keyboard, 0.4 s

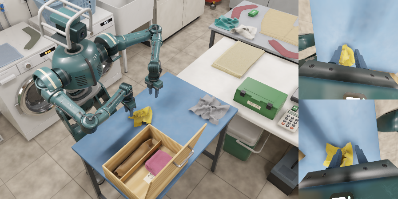R -171 1229 1088, 0 100 1, -63 -1 78, 42. L -14 1165 1182, -3 100 -5, 74 -1 -67, 38. Base. Camera 2084, -3 72 70, 100 4 0

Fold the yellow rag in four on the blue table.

R> a1 f24 e1
